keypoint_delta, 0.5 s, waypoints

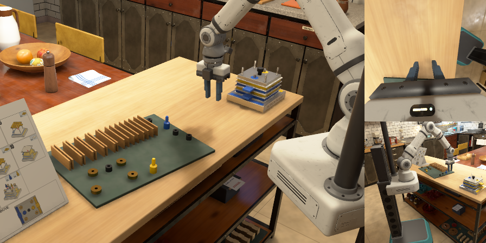R 147 658 1417, 9 100 1, 80 -7 -60, 34. Base. Camera 775, 3 48 88, 100 -5 0

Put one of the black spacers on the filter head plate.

R430560373476496501474505497 B500500500
